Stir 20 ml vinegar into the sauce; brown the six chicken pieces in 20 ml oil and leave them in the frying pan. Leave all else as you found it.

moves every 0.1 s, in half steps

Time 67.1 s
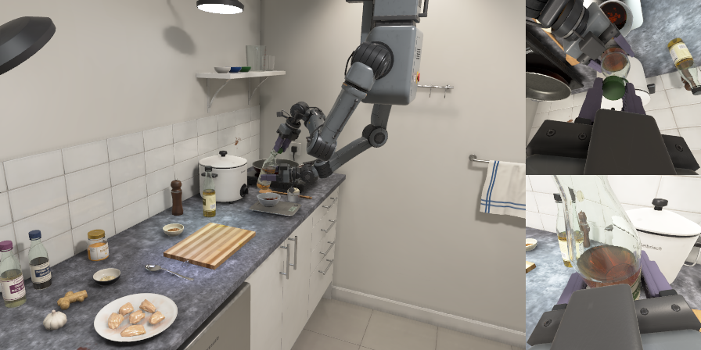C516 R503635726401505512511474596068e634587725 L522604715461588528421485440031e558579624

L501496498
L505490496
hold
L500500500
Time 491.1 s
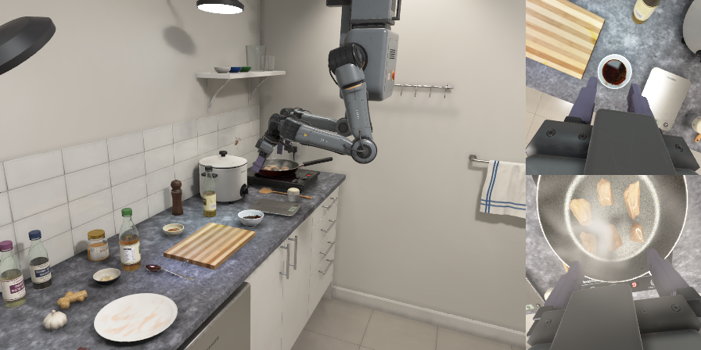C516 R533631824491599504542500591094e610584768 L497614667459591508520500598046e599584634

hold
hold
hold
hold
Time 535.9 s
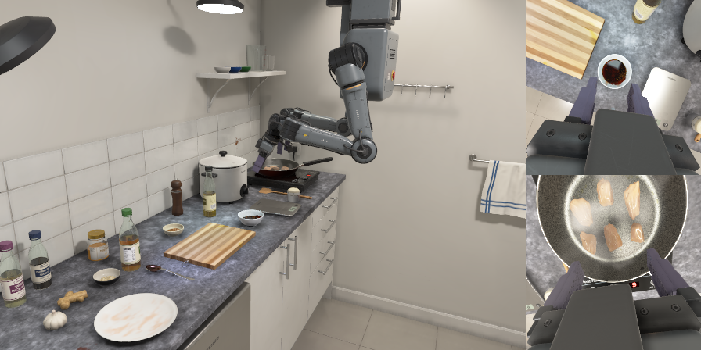C516 R533631824491599504542500591094e610584768 L497614667459591508520500598046e599584634

hold
hold
hold
hold
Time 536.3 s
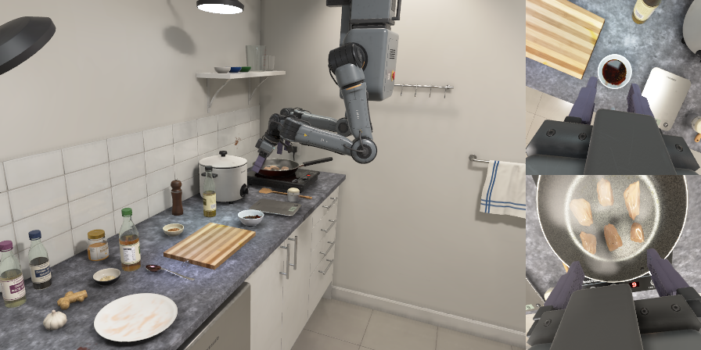C516 R533631824491599504542500591094e610584768 L497614667459591508520500598046e599584634

hold
hold
hold
hold
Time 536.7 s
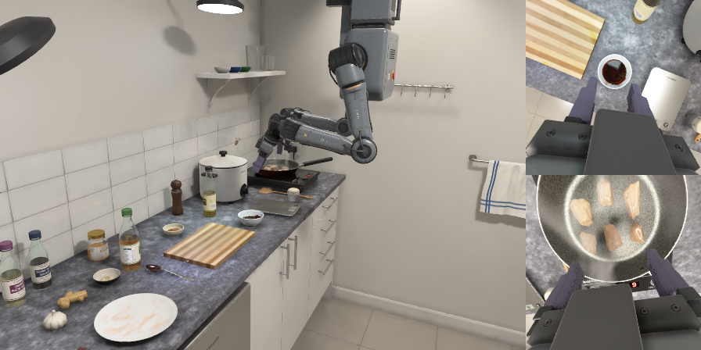C516 R533631824491599504542500591094e610584768 L497614667459591508520500598046e599584634

hold
hold
hold
hold
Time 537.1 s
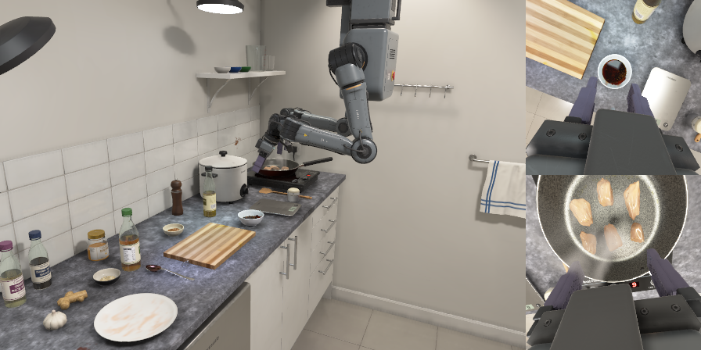C516 R533631824491599504542500591094e610584768 L497614667459591508520500598046e599584634

hold
hold
hold
hold
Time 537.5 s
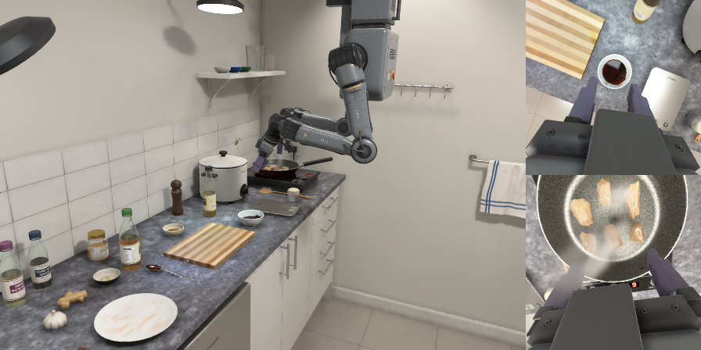C516 R533631824491599504542500591094e610584768 L497614667459591508520500598046e599584634

hold
hold
hold
hold
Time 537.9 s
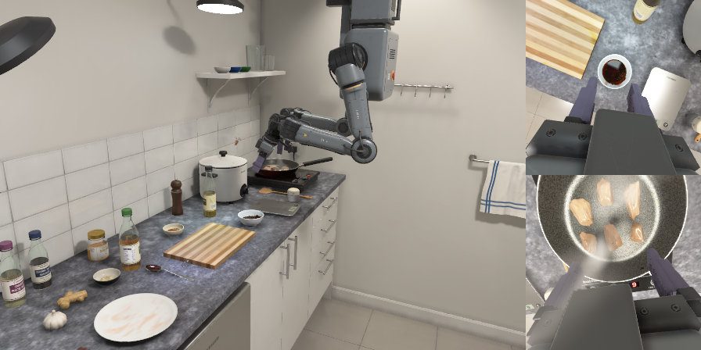C516 R533631824491599504542500591094e610584768 L497614667459591508520500598046e599584634

hold
hold
hold
hold
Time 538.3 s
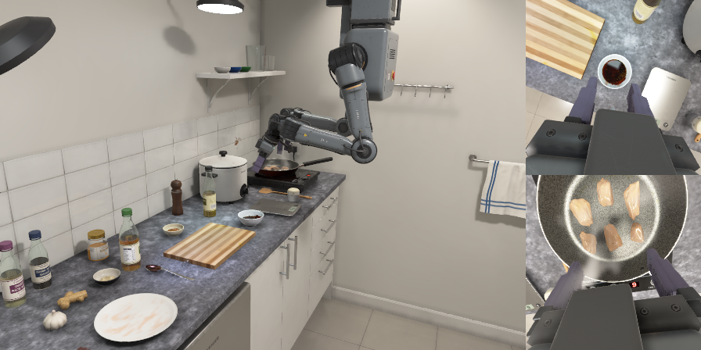C516 R533631824491599504542500591094e610584768 L497614667459591508520500598046e599584634

hold
hold
hold
hold
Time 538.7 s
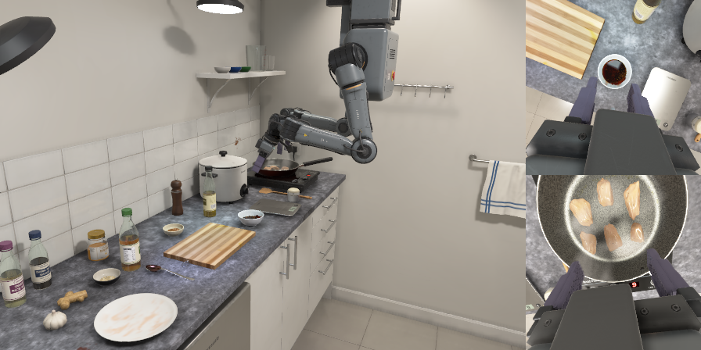C516 R533631824491599504542500591094e610584768 L497614667459591508520500598046e599584634

hold
hold
hold
hold
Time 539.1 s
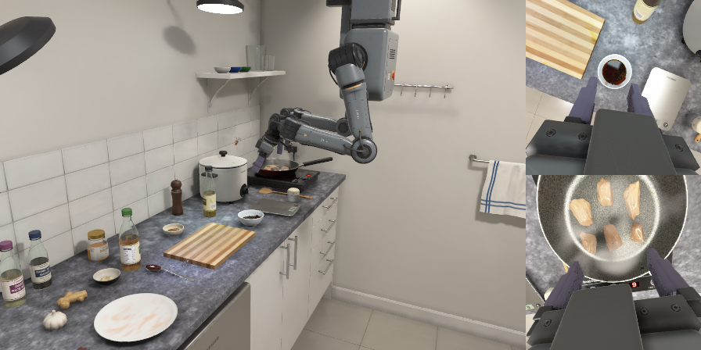C516 R533631824491599504542500591094e610584768 L497614667459591508520500598046e599584634

hold
hold
hold
hold
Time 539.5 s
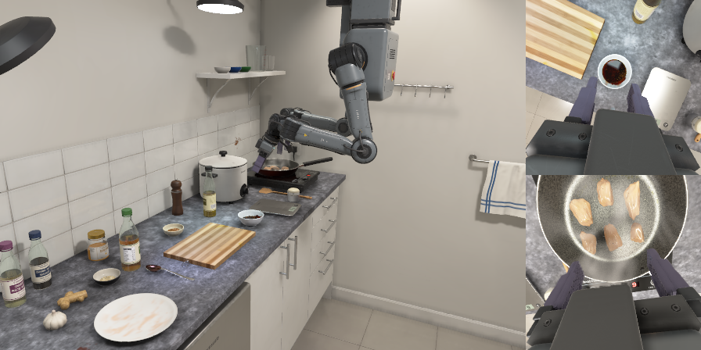C516 R533631824491599504542500591094e610584768 L497614667459591508520500598046e599584634

hold
hold
hold
hold
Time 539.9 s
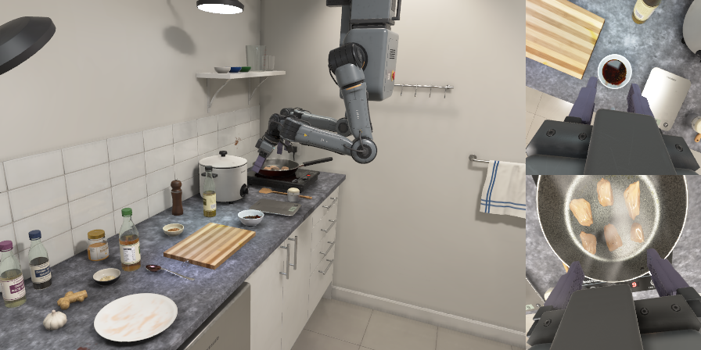C516 R533631824491599504542500591094e610584768 L497614667459591508520500598046e599584634

hold
hold
hold
hold
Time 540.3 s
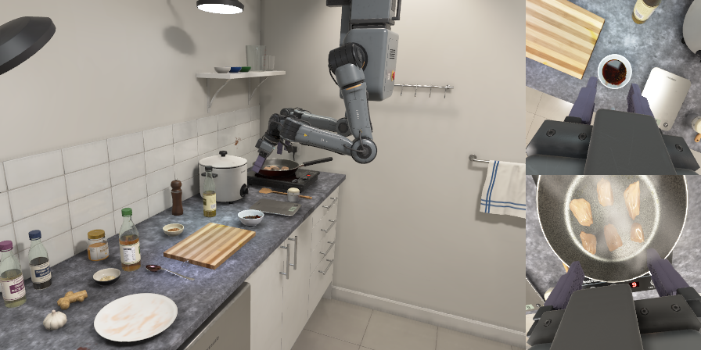C516 R533631824491599504542500591094e610584768 L497614667459591508520500598046e599584634

hold
hold
hold
hold
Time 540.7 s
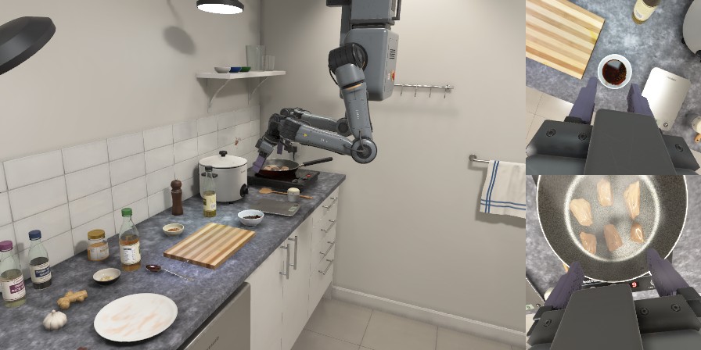C516 R533631824491599504542500591094e610584768 L497614667459591508520500598046e599584634

hold
hold
hold
hold
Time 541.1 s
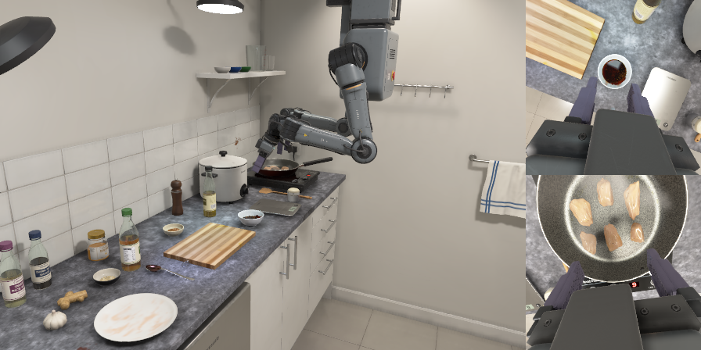C516 R533631824491599504542500591094e610584768 L497614667459591508520500598046e599584634

hold
hold
hold
hold
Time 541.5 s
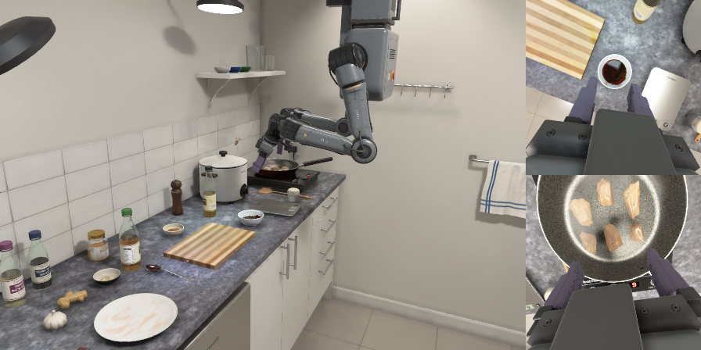C516 R533631824491599504542500591094e610584768 L497614667459591508520500598046e599584634

hold
hold
hold
hold
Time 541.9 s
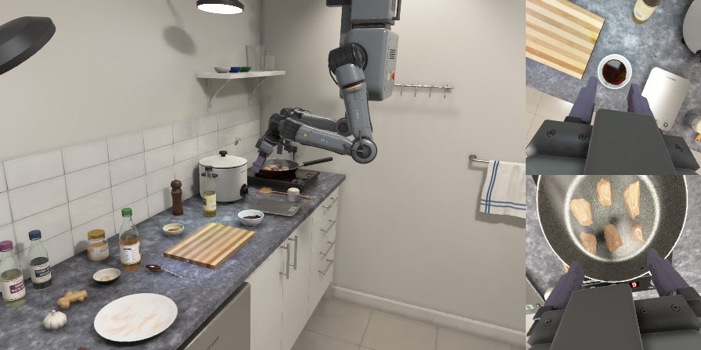C516 R533631824491599504542500591094e610584768 L497614667459591508520500598046e599584634

hold
hold
hold
hold
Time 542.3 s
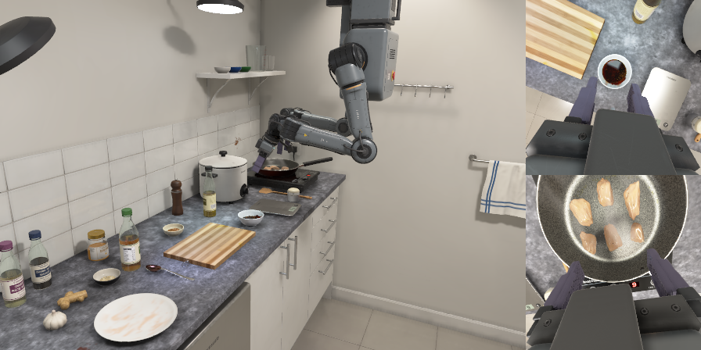C516 R533631824491599504542500591094e610584768 L497614667459591508520500598046e599584634

hold
hold
hold
hold
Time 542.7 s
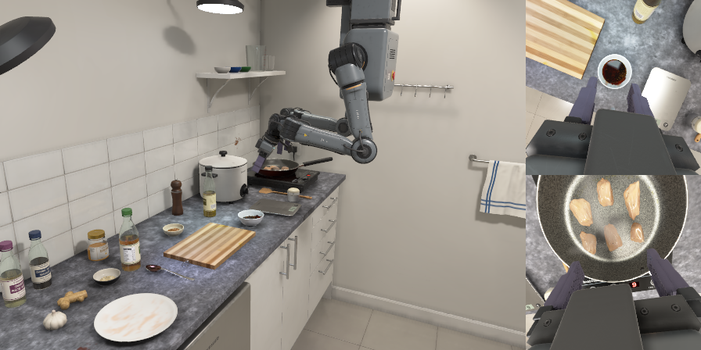C516 R533631824491599504542500591094e610584768 L497614667459591508520500598046e599584634

hold
hold
hold
hold
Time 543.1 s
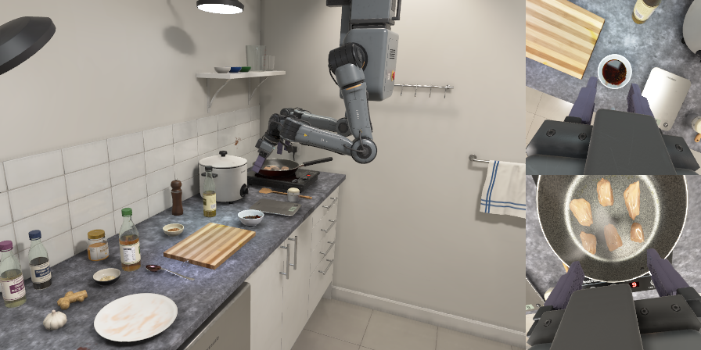C516 R533631824491599504542500591094e610584768 L497614667459591508520500598046e599584634

hold
hold
hold
hold
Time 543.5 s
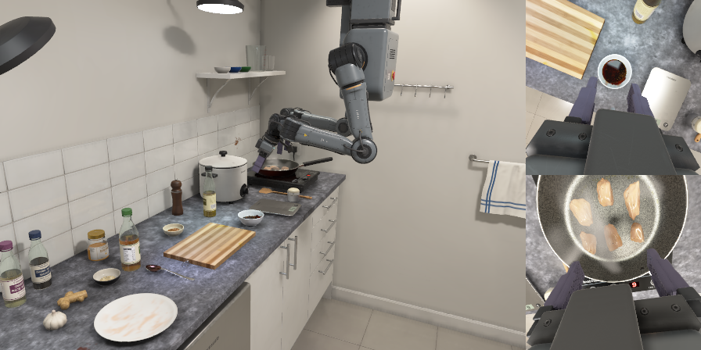C516 R533631824491599504542500591094e610584768 L497614667459591508520500598046e599584634

hold
hold
hold
hold
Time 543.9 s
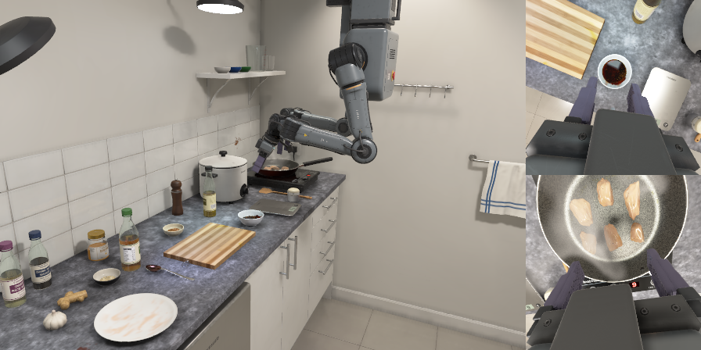C516 R533631824491599504542500591094e610584768 L497614667459591508520500598046e599584634

hold
hold
hold
hold
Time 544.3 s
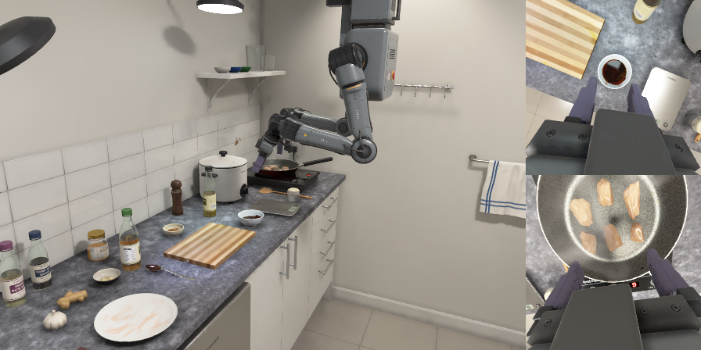C516 R533631824491599504542500591094e610584768 L497614667459591508520500598046e599584634

hold
hold
hold
hold
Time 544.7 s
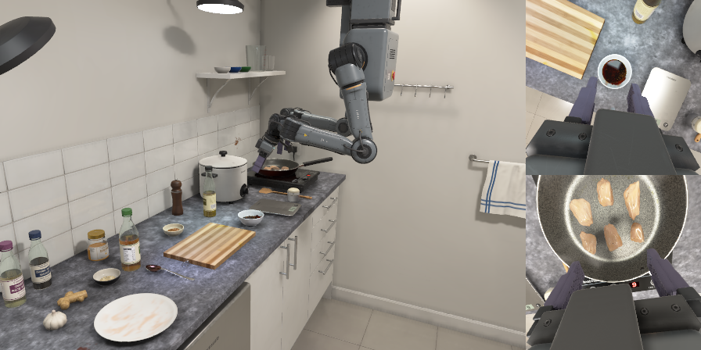C516 R533631824491599504542500591094e610584768 L497614667459591508520500598046e599584634

hold
hold
hold
hold
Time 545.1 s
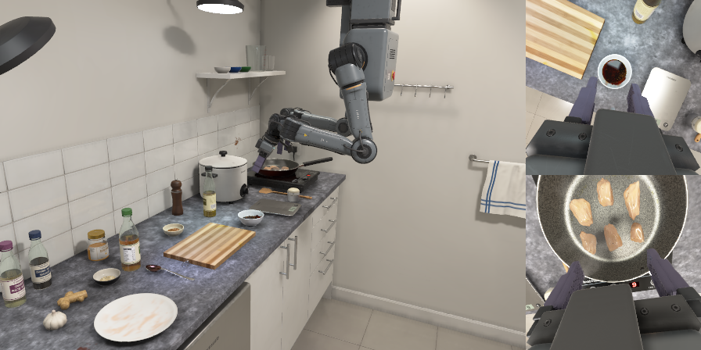C516 R533631824491599504542500591094e610584768 L497614667459591508520500598046e599584634

hold
hold
hold
hold
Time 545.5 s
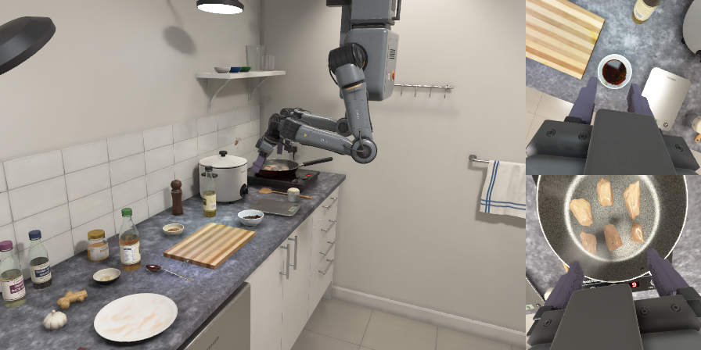C516 R533631824491599504542500591094e610584768 L497614667459591508520500598046e599584634

hold
hold
hold
hold
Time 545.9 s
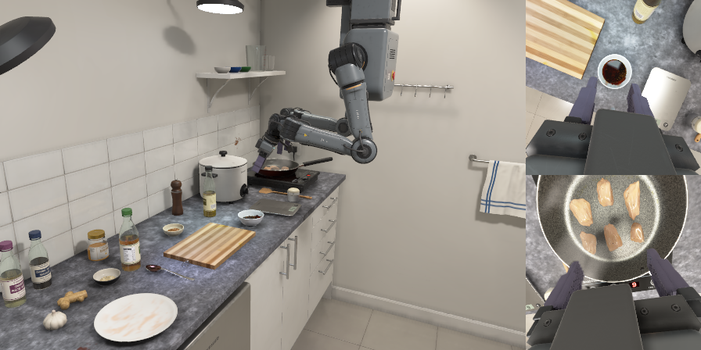C516 R533631824491599504542500591094e610584768 L497614667459591508520500598046e599584634

hold
hold
hold
hold
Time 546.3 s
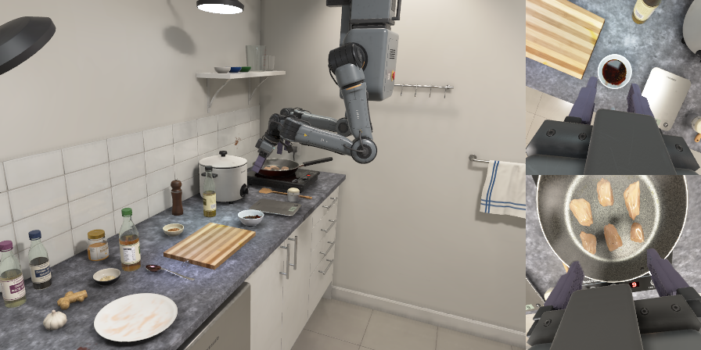C516 R533631824491599504542500591094e610584768 L497614667459591508520500598046e599584634

hold
hold
hold
hold
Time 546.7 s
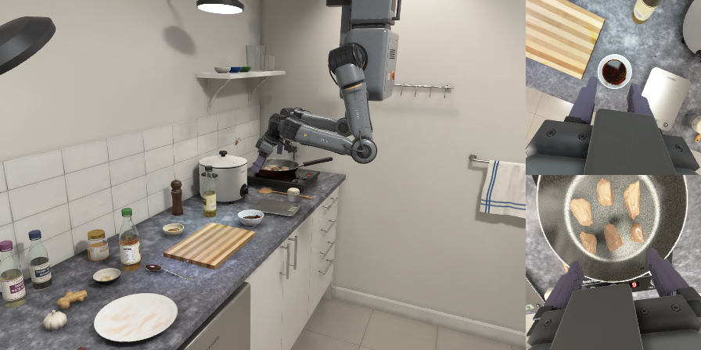C516 R533631824491599504542500591094e610584768 L497614667459591508520500598046e599584634

hold
hold
hold
hold
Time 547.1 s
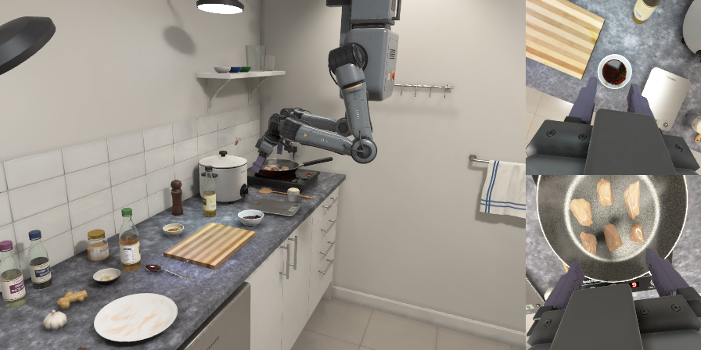C516 R533631824491599504542500591094e610584768 L497614667459591508520500598046e599584634

hold
hold
hold
hold
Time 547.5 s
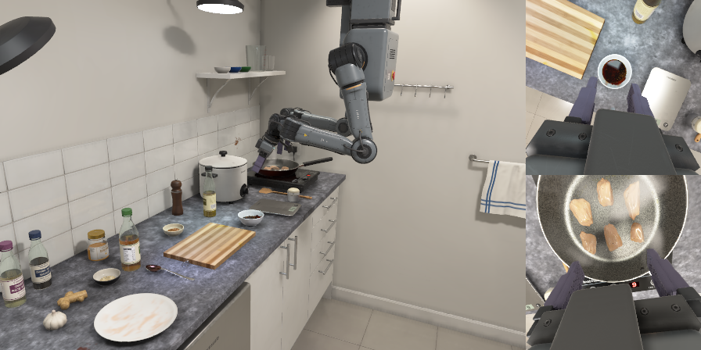C516 R533631824491599504542500591094e610584768 L497614667459591508520500598046e599584634

hold
hold
hold
hold
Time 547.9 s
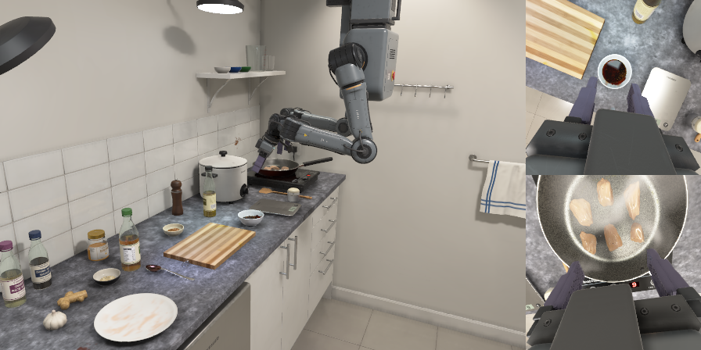C516 R533631824491599504542500591094e610584768 L497614667459591508520500598046e599584634

hold
hold
hold
hold
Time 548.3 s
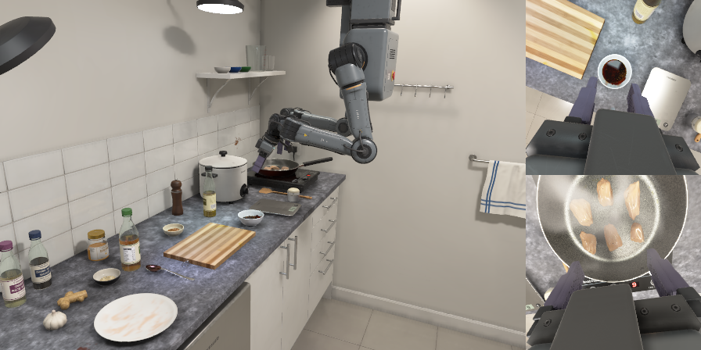C516 R533631824491599504542500591094e610584768 L497614667459591508520500598046e599584634

hold
hold
hold
hold
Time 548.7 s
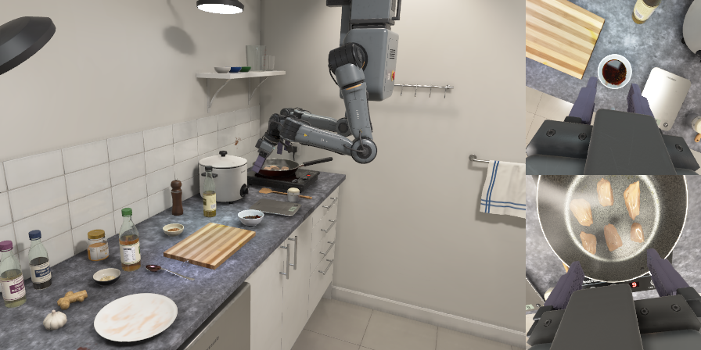C516 R533631824491599504542500591094e610584768 L497614667459591508520500598046e599584634

hold
hold
hold
hold
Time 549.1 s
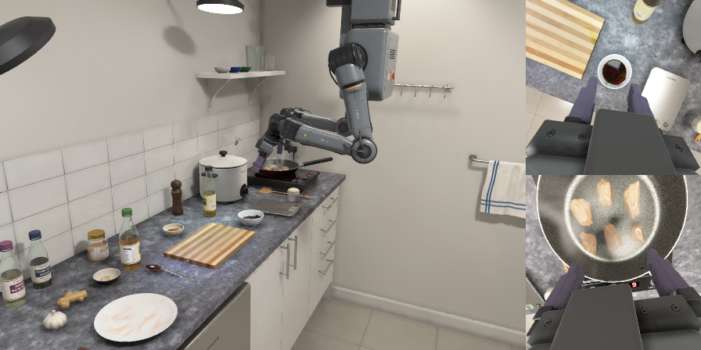C516 R533631824491599504542500591094e610584768 L497614667459591508520500598046e599584634

hold
hold
hold
hold
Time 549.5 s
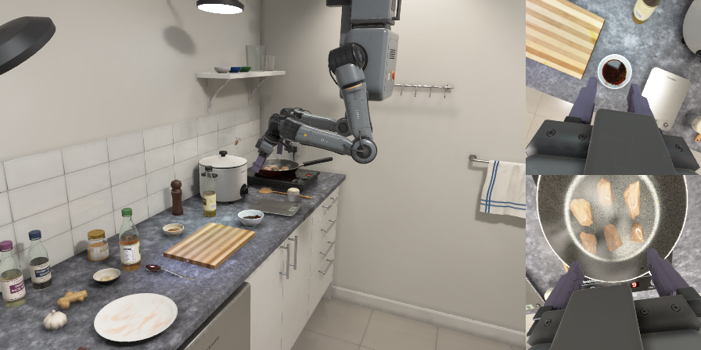C516 R533631824491599504542500591094e610584768 L497614667459591508520500598046e599584634

hold
hold
hold
hold
